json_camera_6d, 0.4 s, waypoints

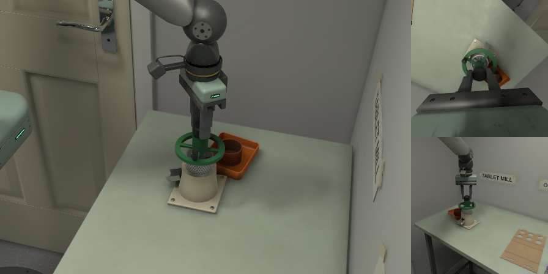R -9 -20 1054, -3 79 61, -41 -57 71, 31. Camera 806, 4 -79 -62
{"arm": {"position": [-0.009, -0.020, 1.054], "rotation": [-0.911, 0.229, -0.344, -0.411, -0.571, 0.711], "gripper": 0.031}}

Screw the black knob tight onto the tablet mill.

{"arm": {"position": [-0.009, -0.020, 1.054], "rotation": [-0.911, 0.228, -0.342, -0.410, -0.571, 0.711], "gripper": 0.046}}
